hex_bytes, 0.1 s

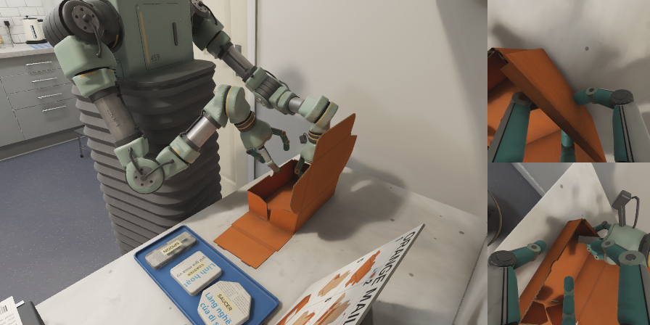R 89 425 780, 54 82 20, 76 -37 -53, 78, tips 0 -47 146, 41 23 147, -41 24 146. L 216 520 787, 1 100 0, 68 0 73, 6, tips 0 16 130, 6 -6 128, -7 -6 129. Base. Camera 538, -1 49 87, 100 1 0

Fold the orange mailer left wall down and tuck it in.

85480A89E800800800718800800800800800800800800800800800800800800800FFF800800800800800800800800800800800800
